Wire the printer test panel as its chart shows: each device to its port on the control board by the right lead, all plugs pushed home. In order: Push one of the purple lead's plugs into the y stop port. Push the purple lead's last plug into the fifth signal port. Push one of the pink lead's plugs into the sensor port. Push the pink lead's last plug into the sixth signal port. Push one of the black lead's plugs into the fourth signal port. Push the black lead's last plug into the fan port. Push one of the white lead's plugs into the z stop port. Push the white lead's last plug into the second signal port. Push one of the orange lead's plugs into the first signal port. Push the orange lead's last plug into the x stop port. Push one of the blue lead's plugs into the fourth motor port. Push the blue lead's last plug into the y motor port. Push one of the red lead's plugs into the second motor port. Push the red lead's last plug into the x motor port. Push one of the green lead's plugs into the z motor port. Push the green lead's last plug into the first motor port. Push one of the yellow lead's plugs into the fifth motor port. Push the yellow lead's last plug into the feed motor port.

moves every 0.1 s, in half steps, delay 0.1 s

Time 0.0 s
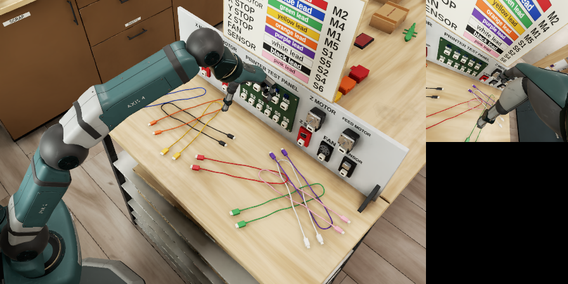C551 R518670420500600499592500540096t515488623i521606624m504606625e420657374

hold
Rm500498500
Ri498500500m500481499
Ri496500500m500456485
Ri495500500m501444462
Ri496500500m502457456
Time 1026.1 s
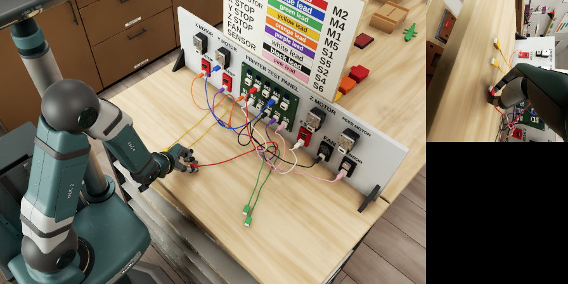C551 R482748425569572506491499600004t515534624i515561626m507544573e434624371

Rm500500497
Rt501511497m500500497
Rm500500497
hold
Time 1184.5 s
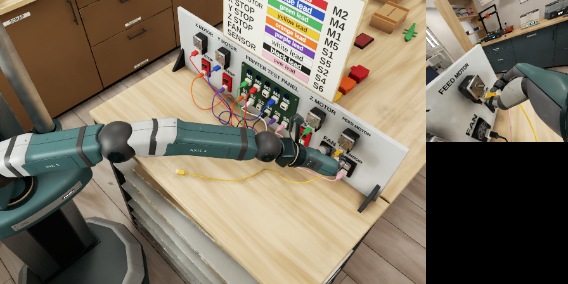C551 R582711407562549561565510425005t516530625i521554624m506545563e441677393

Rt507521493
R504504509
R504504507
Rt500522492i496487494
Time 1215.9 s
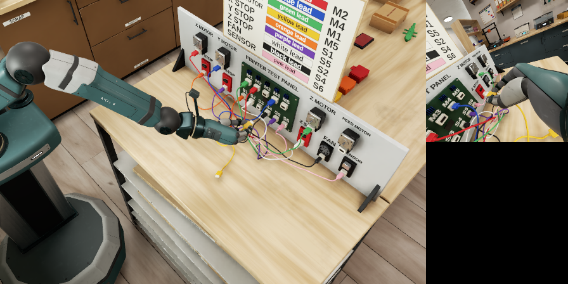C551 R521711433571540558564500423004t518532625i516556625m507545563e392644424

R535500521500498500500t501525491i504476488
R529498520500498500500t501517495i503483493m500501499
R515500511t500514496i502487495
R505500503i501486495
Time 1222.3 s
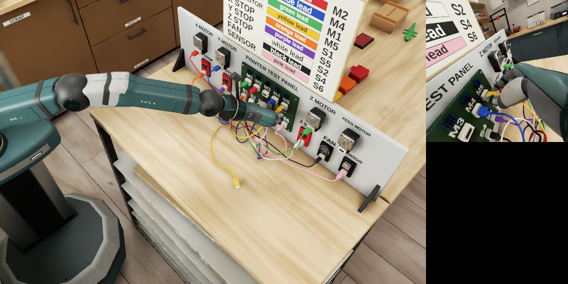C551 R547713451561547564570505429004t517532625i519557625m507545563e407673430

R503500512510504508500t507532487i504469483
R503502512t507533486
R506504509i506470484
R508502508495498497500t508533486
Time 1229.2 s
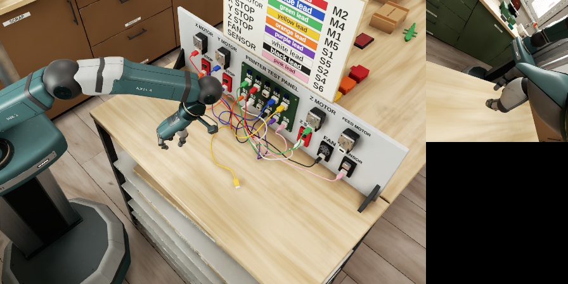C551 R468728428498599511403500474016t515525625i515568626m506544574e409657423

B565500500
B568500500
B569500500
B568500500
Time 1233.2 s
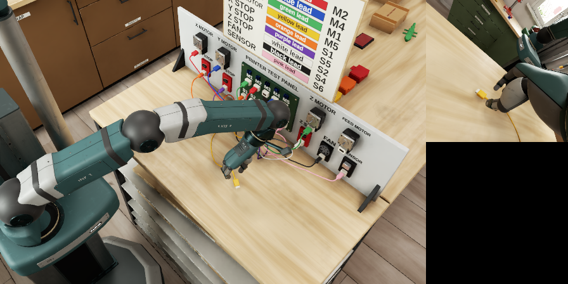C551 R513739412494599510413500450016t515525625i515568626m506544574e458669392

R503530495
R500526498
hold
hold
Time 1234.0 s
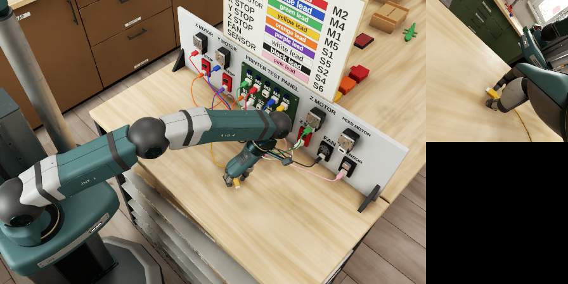C551 R515748410494599510413500452015t515526625i515567626m506544574e460673392

R500498500t500505500i501493500
Rt500505500i501493500
Rt500502499i500496499
R500500500t501506498i501494497m500500499
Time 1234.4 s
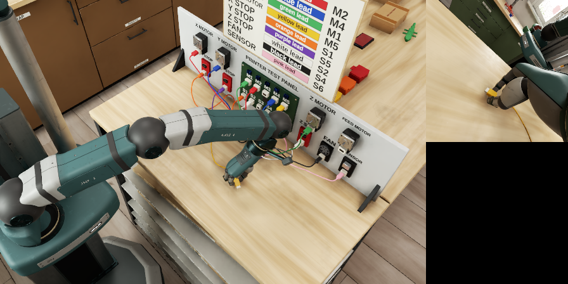C551 R515747410494599510413500452006t515532625i516561626m506544574e460673392

Rt501510497i502490496m500500497
Rt501512496i502490496
Ri501489497m500500497
Rm500500497
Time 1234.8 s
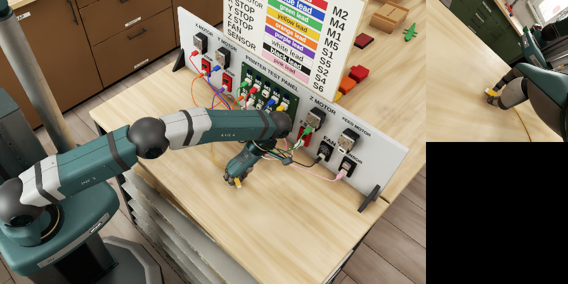C551 R515747410494599510413500452005t515532625i516559626m506544572e460673392

Rm500500497
Ri502489496m500500497
R500490500
R500476500500500498500m500500497
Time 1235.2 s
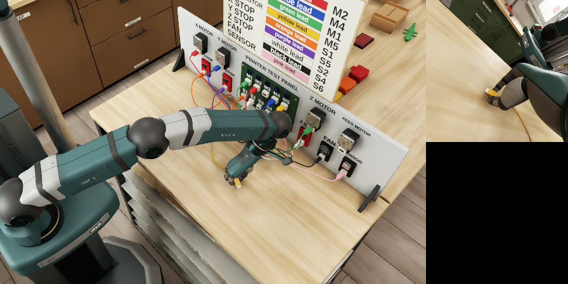C551 R515747410494599510413500452004t515533624i516559626m506544568e460673392

R498470498507492494500
R497476497520478489500
R496484493533464485500t502511497m500500497
R498490490540452479500
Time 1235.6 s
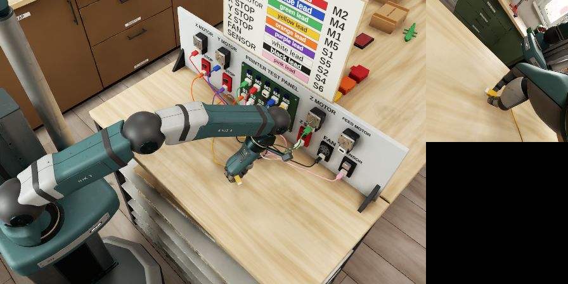C551 R515743410496599514414504448004t515533624i516558626m506544566e457665391

R498492490542444475500
R498494492539438473500
R499494494533436472500
R499496494528434469500
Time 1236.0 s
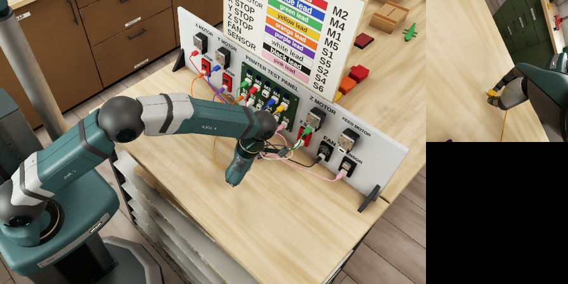C551 R515741409500590544446537424004t515532624i516558625m506544563e449648385

R499496496523432466500
R499498496519432465500
R502500498515432464500
R502500498508430463500
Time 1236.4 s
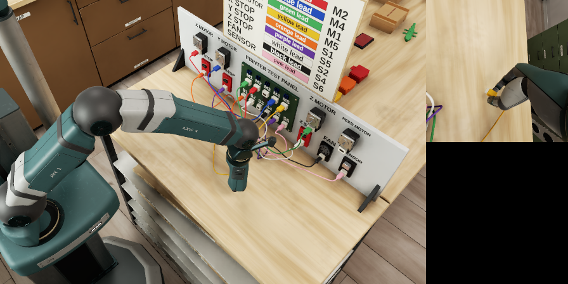C551 R514740409494581559497559419004t515532624i516558625m506544563e440637380

R502500498504430462500
R500502498500430461500
R500504500493430459500
R500504502489430457500
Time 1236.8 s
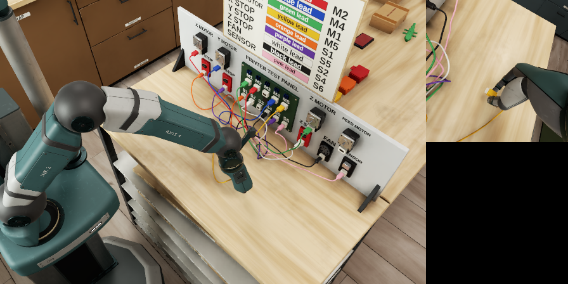C551 R514740408487581557545557431004t515532624i516558625m506544563e434631378

R498504502484432456500
R498504502480434455500
R497506503477438458500
R497506505477446460500
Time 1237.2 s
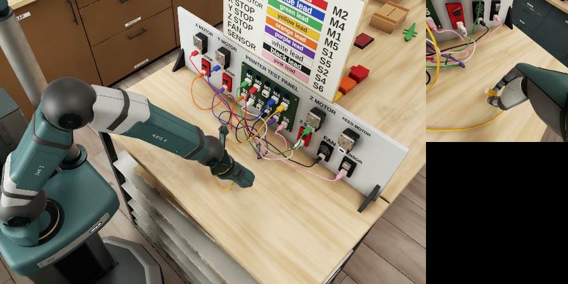C551 R514742408488591540591526467004t515532624i516558625m506544563e430628377

R497510505481458469500
R497516503488474480500
R498522500494488489500
R498526500
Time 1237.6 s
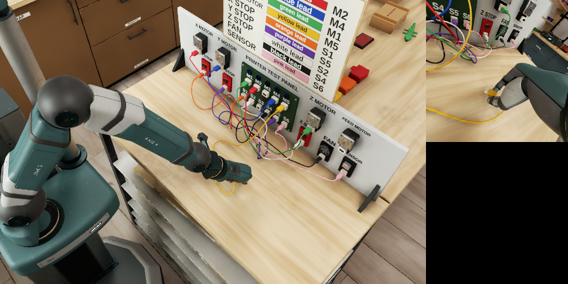C551 R514744408499597526600503493004t515532624i516558625m506544563e429628377

R498520500
R500510500500500500500
R500502500
hold
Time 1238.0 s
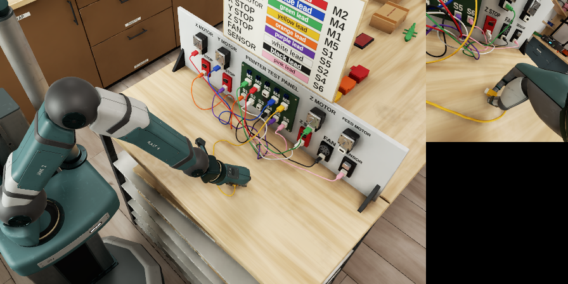C551 R514748408501597524600500497004t515532624i516558625m506544563e431629378

hold
R502504498506508501500t502509498i501492498m500501499
R505508497516518499500t502508498i501493498
R507510494524528497500t502507498i501494498m500501500
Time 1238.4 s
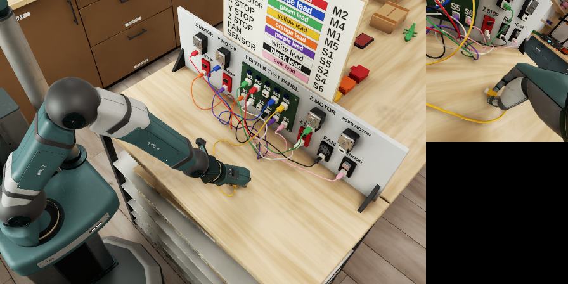C551 R514748408502596527600500493005t515532624i516559626m506545563e432629378

R508512492528532496500t502506498i501495498m500500501
R508512492531532493500t501506499m500499502
R508512490532532489500i500496499m500499503
R510512490534530486500t500506499
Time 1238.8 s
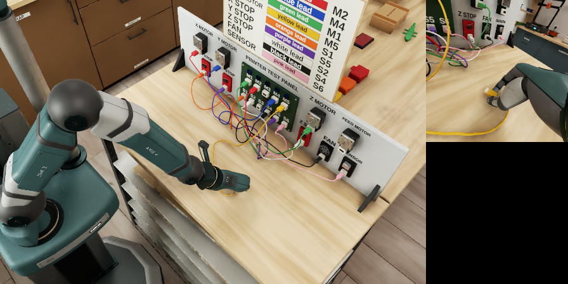C551 R516748408514589544596500471005t517531624i516558625m506545564e433630377

R510514488534528486500i500496499m500500502
R510514488533526485500
R509514486535524482500m500500501
R509516486535522480500t498506499m500500501
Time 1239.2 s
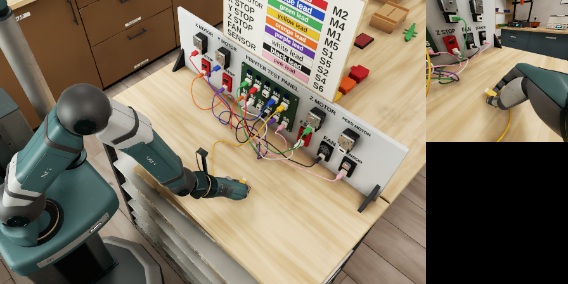C551 R518748407530575558589500454006t517531625i516558625m506544566e436633377

R509516486534520478500
R510516488534518476500i500498500m500500501
R510516488532514477500t498507498
R508514490523510483500
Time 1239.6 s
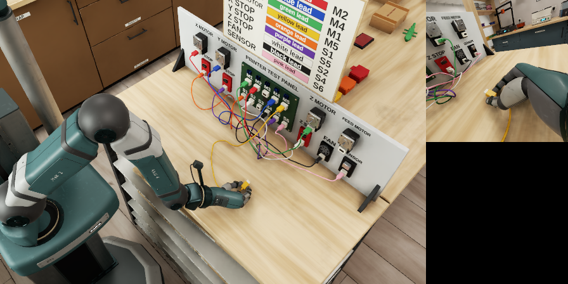C551 R521749404552550570581499441006t517530625i516557625m507544567e444640378

R507512492514506491500
R505510495507504496500
R503508497
hold
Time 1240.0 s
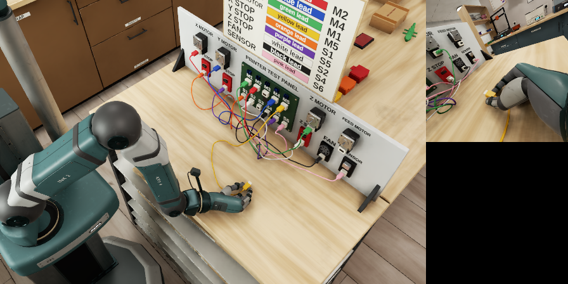C551 R522749403557539572578500438006t517529625i516556625m507544567e449646378

hold
R505506495502502498500
R507504492505504495500
R508504490507504494500
R507504492507504494500
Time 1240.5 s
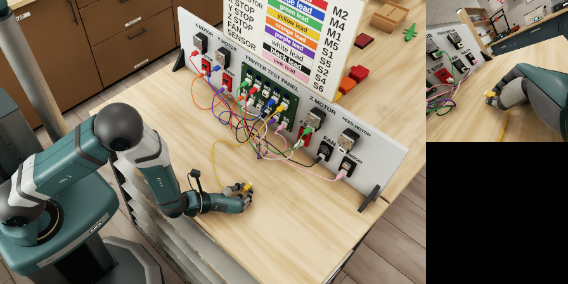C551 R522749403559536572578499437006t517529625i516557625m507544567e450647378

R503504495
hold
hold
hold
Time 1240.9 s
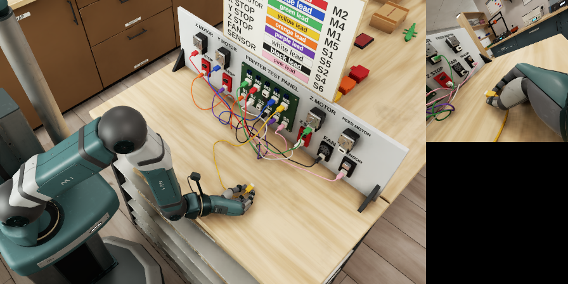C551 R523749402561532572577499436006t516531625i516558626m506544567e451649378

Rt498513496i501492497m500500501
Rt500522493i503484494m500499500
Rt501529489i505477489m500500498
R502500500i505476489m500500497
R504486499
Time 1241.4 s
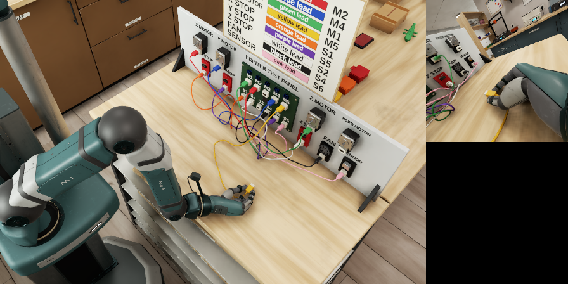C551 R523749402561533572577499436003t516533624i516558626m506544567e451649378

R505470497500500502500m500500497
R510456492498502502500m500501498
R519450486497502503500
R537452473497506503500
